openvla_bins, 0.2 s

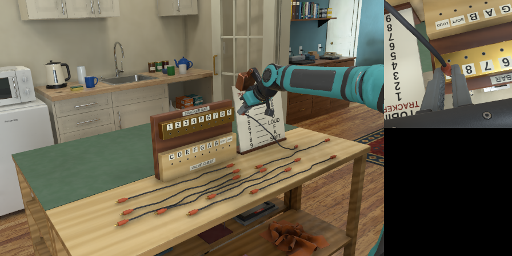R 196 -66 1302, -41 46 79, -81 22 -55, 11. Base. Camera 568, -4 -95 -30

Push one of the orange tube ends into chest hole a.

107 166 119 126 127 127 0 128 128 128
